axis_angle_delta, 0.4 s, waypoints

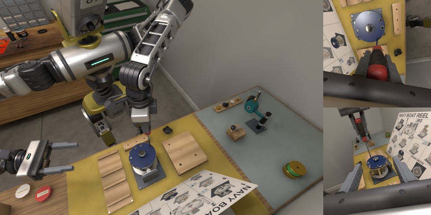R 366 -239 237, 44 88 -18, 89 -45 0, 66. L 425 5 255, 0 0 -100, -82 58 0, 29. Base. Camera 716 -120 692, -55 37 -75, 60 80 -5

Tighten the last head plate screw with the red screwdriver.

right position: 0.1 0.0 0.0
left position: 0.1 -0.1 -0.3; rotation: 0.00 0.00 -1.00 51.8; gripper: 0.0
base: 0.0 0.0 0.0
